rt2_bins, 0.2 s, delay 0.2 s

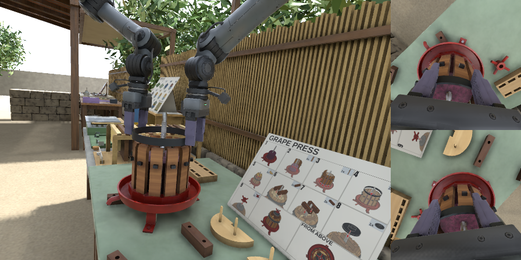R 285 -247 248, 0 -2 -100, -100 1 0, 60. L 285 -33 249, 0 2 -100, 100 -1 0, 60. Base. Camera -334 -479 396, 92 35 -18, 37 -93 9

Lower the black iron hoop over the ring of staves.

0 128 128 117 128 128 128 92 128 128 117 128 128 128 93 128 128 128
